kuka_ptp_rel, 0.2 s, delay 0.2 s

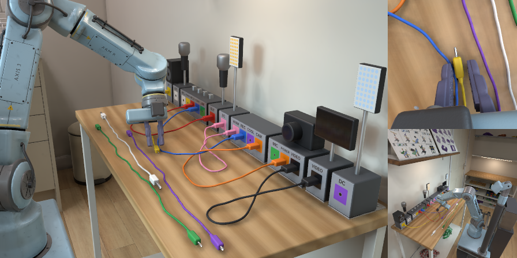R joints -59 23 -58 116 -31 70 91, 438 -1 828, -11 -49 -86, -98 20 1, 19. Torso joints 280. Base. Camera 90 -912 1211, 42 84 -34, 90 -44 -1

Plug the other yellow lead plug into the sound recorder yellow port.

PTP_REL {A1 0.07, A2 0.14, A3 0.08, A4 -0.03, A5 0.04, A6 0.18, A7 -0.09}
GRIP(0.8)
